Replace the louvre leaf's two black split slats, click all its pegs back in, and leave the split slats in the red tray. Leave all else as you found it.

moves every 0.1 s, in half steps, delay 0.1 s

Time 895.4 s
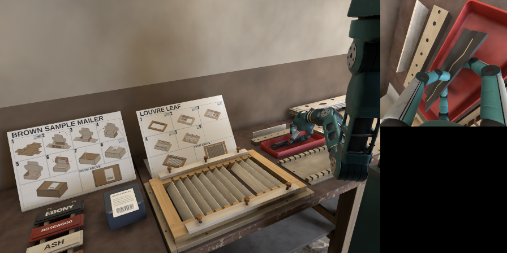C522 R618628511481585550531553421049t500506642i539523652m460523651e616606407

Rt500488504i514508499m486508500
Rt500489502i503502500m497501501
Rt500495500i496498500m505497500
Rt500498500i494496501
Rt500500501m505497500
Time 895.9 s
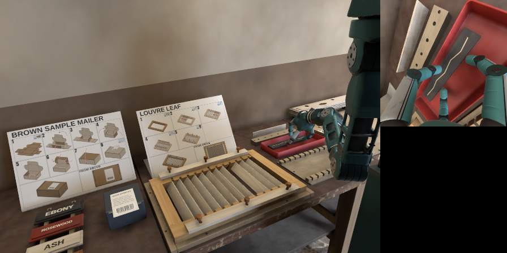C522 R618628511481585550531553421070t500485653i550529652m450529652e616606407

Rt500500501
Ri499499500
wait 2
R500490500
R500474500
R500454503
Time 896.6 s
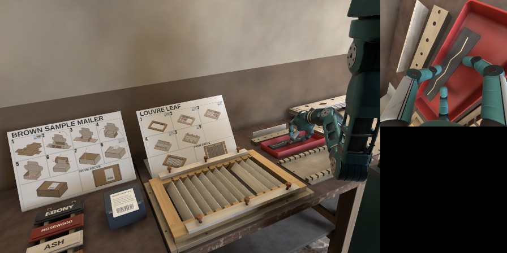C522 R618627511481585550531553421063t500486653i545526653m455526652e616606407

R499442507496500499500
R492446525488498495500
R484462547480498493500
R473484576468498489500
R465500598460500485500
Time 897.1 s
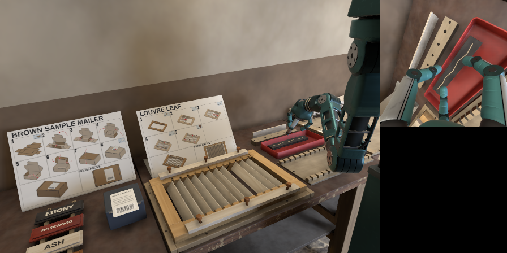C522 R616616515483589543533546418063t500486653i545526653m455526652e619605419

R460504607457500483500
R460506605457500483500
R463504594462500484500
R466504581466500485500
R476504560475498490500
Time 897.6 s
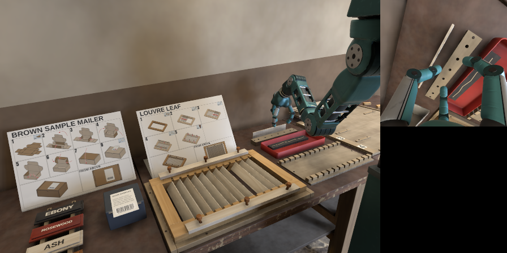C522 R607617540497600508537508407063t500486653i545526653m455526652e616587458

R484502538484498492500
R492502519493500496500
hold
hold
hold
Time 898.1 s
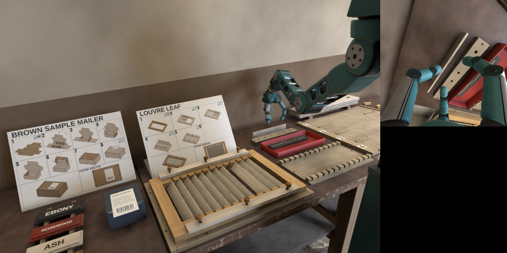C522 R603617549503600493537493408063t500486653i545526653m455526652e612572472

hold
R500510500
R497520500
R494534498
R493542496
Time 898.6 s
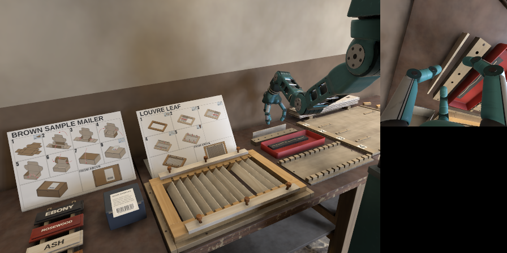C522 R603619549503600494537493408063t500486653i545526653m455526652e612573471

R494544495
R497540497
R498532499
R500526500
R500520500
